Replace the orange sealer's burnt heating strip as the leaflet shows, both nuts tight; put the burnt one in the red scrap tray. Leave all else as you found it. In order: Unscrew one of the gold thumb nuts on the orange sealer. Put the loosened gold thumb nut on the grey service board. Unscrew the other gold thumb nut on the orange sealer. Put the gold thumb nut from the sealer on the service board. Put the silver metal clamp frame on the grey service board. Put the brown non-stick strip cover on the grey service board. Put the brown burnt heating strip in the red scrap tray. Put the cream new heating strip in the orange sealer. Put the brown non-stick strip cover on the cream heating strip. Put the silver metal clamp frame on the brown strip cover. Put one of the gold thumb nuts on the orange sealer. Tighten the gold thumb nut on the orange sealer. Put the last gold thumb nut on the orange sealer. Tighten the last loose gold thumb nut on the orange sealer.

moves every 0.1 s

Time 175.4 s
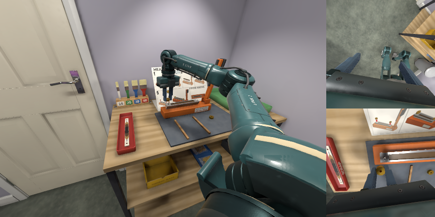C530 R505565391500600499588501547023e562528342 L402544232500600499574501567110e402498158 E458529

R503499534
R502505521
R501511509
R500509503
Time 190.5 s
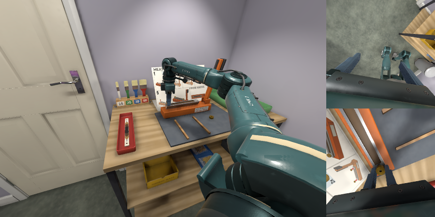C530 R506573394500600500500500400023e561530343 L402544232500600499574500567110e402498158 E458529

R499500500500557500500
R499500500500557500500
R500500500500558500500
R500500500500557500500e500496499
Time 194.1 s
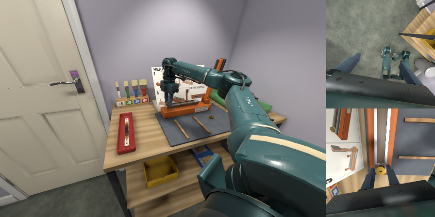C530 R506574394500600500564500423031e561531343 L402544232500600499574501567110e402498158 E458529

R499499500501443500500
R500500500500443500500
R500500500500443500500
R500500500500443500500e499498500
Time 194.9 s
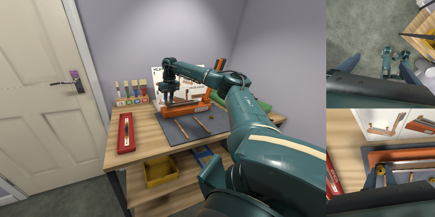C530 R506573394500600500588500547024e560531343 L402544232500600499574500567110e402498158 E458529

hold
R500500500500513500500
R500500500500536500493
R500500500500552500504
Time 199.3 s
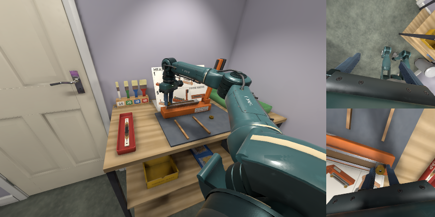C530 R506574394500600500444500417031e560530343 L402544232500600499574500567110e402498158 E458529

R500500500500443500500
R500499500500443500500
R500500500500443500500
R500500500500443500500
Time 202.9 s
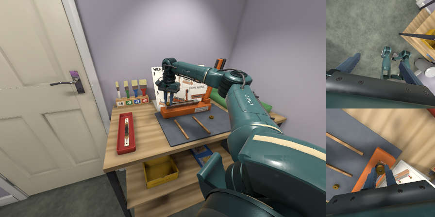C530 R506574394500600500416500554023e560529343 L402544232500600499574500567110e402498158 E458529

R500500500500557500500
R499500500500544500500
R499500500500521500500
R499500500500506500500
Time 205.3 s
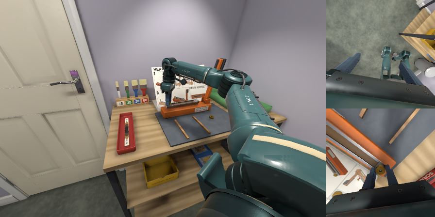C530 R506573394500600500470500405024e561529343 L402544232500600499574500567110e402498158 E458529

hold
hold
R500501500500513500500
R500501500500537500500
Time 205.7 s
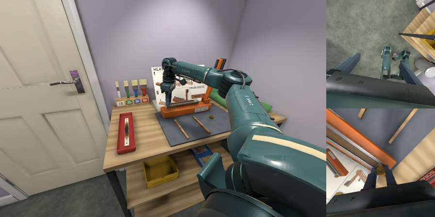C530 R506574394500600500457500410023e561529343 L402544232500600499574500567110e402498158 E458529

R500501500500555500500
R500501500500560500500
R500501500500560500500e500495499
R500501500500559500500
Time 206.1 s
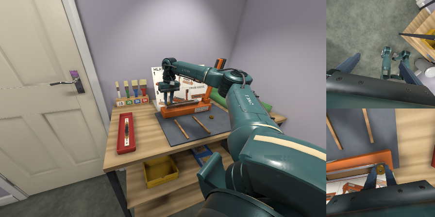C530 R506574394500600500403500476023e560529343 L402544232500600499574500567110e402498158 E458529

R500501500500560500500
R499501500500561500500
R499501500500552500500
R499501500500538500500
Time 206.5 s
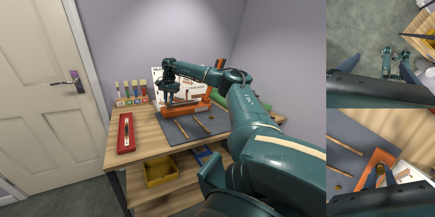C530 R506574394500600500415500553023e560528343 L402544232500600499574500567110e402498158 E458529

R499501500500522500500
hold
hold
R499501500500501500500
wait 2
R500500500500500500500
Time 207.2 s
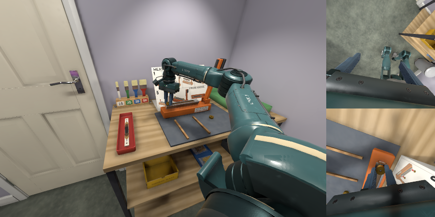C530 R506574394500600500423500564023e560528343 L402544232500600499574500567110e402498158 E458529

hold
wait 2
R500500500500500500513
hold
hold
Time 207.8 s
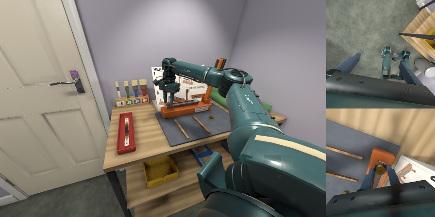C530 R506574394500600500423500564036e561528343 L402544232500600499574500567110e402498158 E458529

hold
R500496500
R499487500
R504482499500493501500
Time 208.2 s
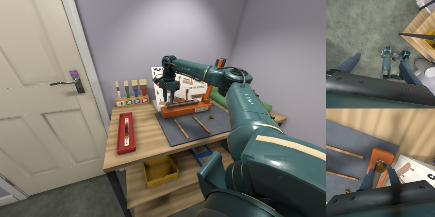C530 R506570394500600500422500563036e560528343 L402544232500600499574500567110e402498158 E458529

R517487497500473500500
R529496496500456500500
R533503496500446500500
R534506495500444500500
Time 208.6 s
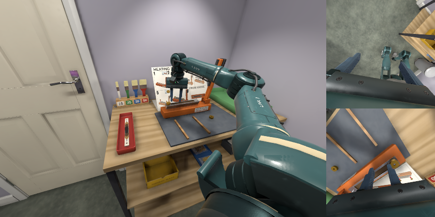C530 R518569393500600500400500501036e568530340 L402544232500600499574500567110e402498158 E458529

R534507495500443500500
R535507495500443500500
R535507495500443500500
R535507495500443500503
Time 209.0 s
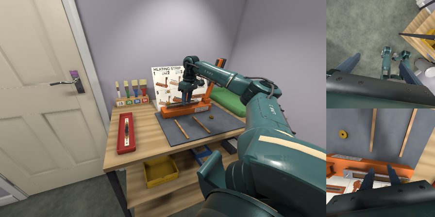C530 R533572391499600500433500426037e580535335 L402544232500600499574500567110e402498158 E458529

R535507495500442499500
R535507495500443499500
R535507495500442500500
R534507495500443500500
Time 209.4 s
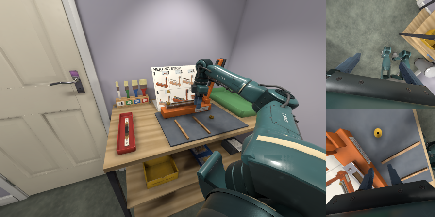C530 R549575389500600500513500401039e589541329 L402544232500600499574500567110e402498158 E458529

R534507495500443500500
R535507495500443500500
R535507495500443500500
R533509496500446499500e511513487 Le500500500
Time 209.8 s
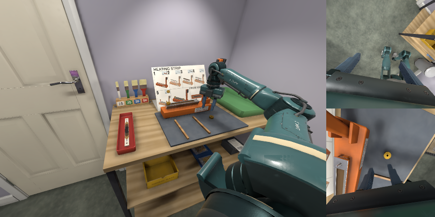C530 R564578387500600500582500443039e596545322 L402544232500600499574500567110e402498158 E458529

R527514496500455499500
R519517498500466500500
R511518498500483500500
R503514500500495500500
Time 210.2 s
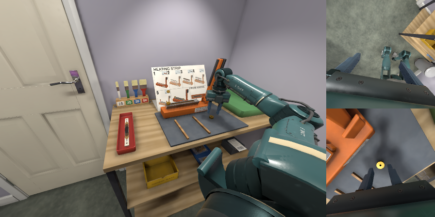C530 R571584386499600500598501480039e599549318 L402544232500600499574500567110e402498158 E458529

R500508500
R499503500
hold
hold
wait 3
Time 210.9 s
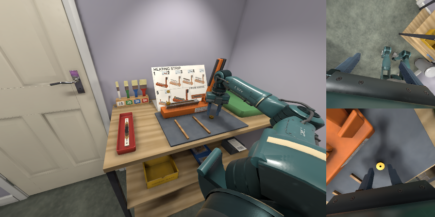C530 R571586386500600500598500480039e599550318 L402544232500600499574500567110e402498158 E458529

R500507501500500500495
R500513502500500500494
R500515501
R500512500
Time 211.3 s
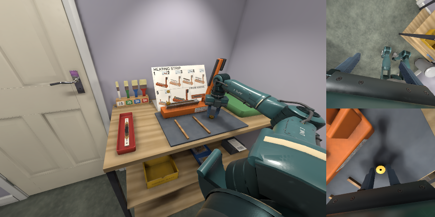C530 R571591386500600500598500480033e600550318 L402544232500600499574500567110e402498158 E458529

R500507500
hold
hold
R500500500500500500467
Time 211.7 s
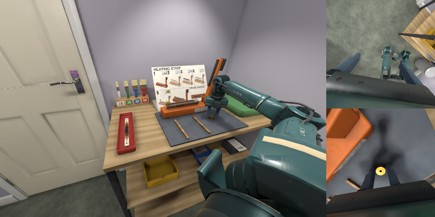C530 R571592386500600500598500480032e600550317 L402544232500600499574500567110e402498158 E458529

hold
hold
hold
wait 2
R500490500
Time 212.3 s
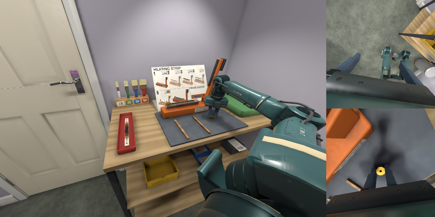C530 R571592386500600500598500480023e600550317 L402544232500600499574500567110e402498158 E458529

R500480500
R500467500
R499459501
R494455508
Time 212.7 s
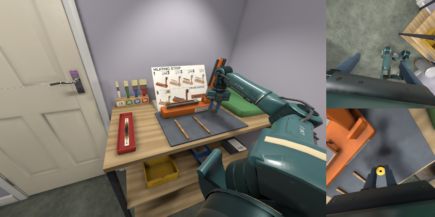C530 R571579386499600500598501480023e598548319 L402544232500600499574500567110e402498158 E458529

R487458516
R479469525
R473478533
R472487537e462472526
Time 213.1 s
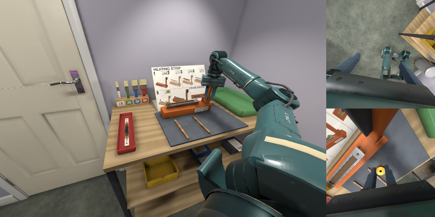C530 R562565396499600499598500480023e587538331 L402544232500600499574501567110e402498158 E458529

R474492538
R482497536
R488504531
R494510520
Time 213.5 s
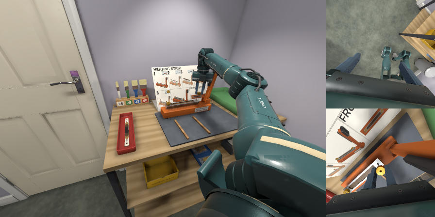C530 R553564411499600499598500480023e568529340 L402544232500600499574501567110e402498158 E458529

R498512507
R501508502
hold
R500501500
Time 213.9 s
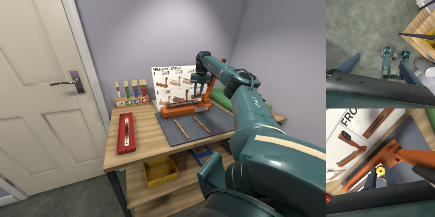C530 R553567413500600500598500480023e566530341 L402544232500600499574500567110e402498158 E458529

hold
hold
hold
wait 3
R498501496
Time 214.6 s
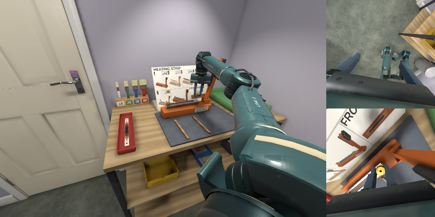C530 R553567413500600500598500480023e566530341 L402544232500600499574500567110e402498158 E458529

R496502492
R496502491
R497503493
R498504496
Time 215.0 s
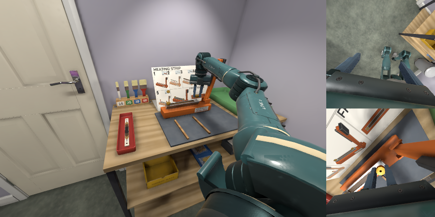C530 R551568410500600500598500480023e571532339 L402544232500600499574500567110e402498158 E458529

R499505498
R500504500
R500504500
R500504500
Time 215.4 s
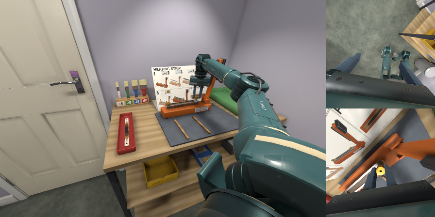C530 R551570410500600500598500480023e572533339 L402544232500600499574500567110e402498158 E458529

R500504500
R500503500
hold
hold
hold
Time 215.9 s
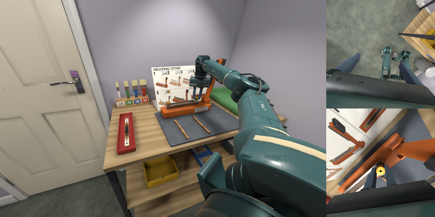C530 R551572410500600500598500480023e572533339 L402544232500600499574500567110e402498158 E458529

R500502500
R500505500500504499500
R500504500500524500500
R500501500500546500500
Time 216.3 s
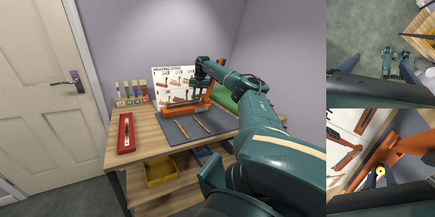C530 R551573410500600500591500458023e573534339 L402544232500600499574500567110e402498158 E458529

R500501500500556500500
R500501500500558500500
R500501500500557500500
R500501500500558500500e501498498
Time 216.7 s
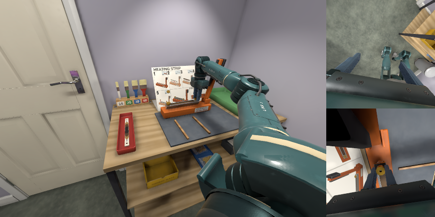C530 R551573410500600500527500404023e573534339 L402544232500600499574500567110e402498158 E458529

R500501500500558500500
R500501500500558500500
R500501500500557500500
R500501500500558500500
